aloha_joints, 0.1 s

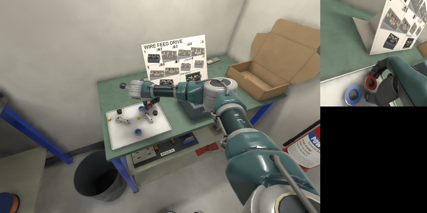R joints 76 30 -95 79 44 -85 106, 649 -166 869, -1 0 -100, 65 -76 -1, 39, tips 15 18 125, 24 72 126, 7 73 125, -10 40 66, -21 39 59. Torso joints 723. Camera 129 -31 1443, 63 -24 -74, -36 -93 0
[1.325, 0.527, -1.655, 1.372, 0.763, -1.481, 1.849, 0.41, 0.015, 0.018, 0.125, 0.024, 0.072, 0.126, 0.007, 0.073, 0.125, -0.010, 0.040, 0.066, -0.021, 0.039, 0.059, 0.723]

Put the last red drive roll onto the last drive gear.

[1.324, 0.526, -1.655, 1.369, 0.763, -1.479, 1.847, 0.31, 0.015, 0.023, 0.125, 0.024, 0.066, 0.126, 0.007, 0.068, 0.125, -0.010, 0.040, 0.065, -0.021, 0.039, 0.059, 0.723]
